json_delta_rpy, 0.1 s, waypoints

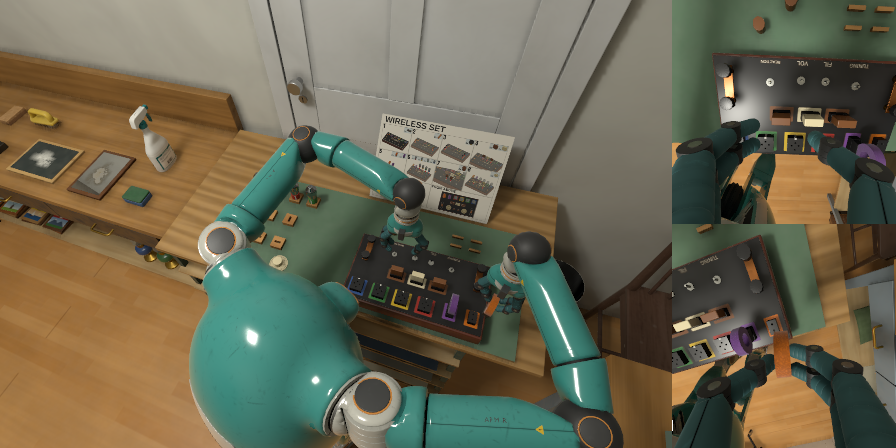R 435 -255 237, -1 0 -100, 20 -98 0, 11, tips 0 -16 145, 12 12 147, -12 13 147. L 407 10 208, 0 0 -100, 44 -90 0, 51, tips 0 34 145, 12 -34 146, -12 -33 146. Base. Camera -37 -309 1118, 33 46 -82, 73 -68 -8

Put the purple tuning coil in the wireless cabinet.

{"right": {"position": {"x": -0.5, "y": 29.4, "z": -45.9}, "rotation": {"roll": 0.4, "pitch": -0.3, "yaw": 11.7}, "grip": 0.00, "thumb": {"thumb_x": 0.0, "thumb_y": 11.6, "thumb_z": -4.5}, "index": {"index_x": 0.0, "index_y": -9.6, "index_z": -3.7}, "middle": {"middle_x": 0.0, "middle_y": -9.8, "middle_z": -3.1}}, "left": {"position": {"x": -2.7, "y": 74.7, "z": 2.5}, "rotation": {"roll": 0.6, "pitch": 0.8, "yaw": -0.1}, "grip": 0.41, "thumb": {"thumb_x": 0.0, "thumb_y": -0.5, "thumb_z": -0.1}, "index": {"index_x": 0.0, "index_y": 0.0, "index_z": -0.1}, "middle": {"middle_x": 0.0, "middle_y": -0.1, "middle_z": -0.1}}}
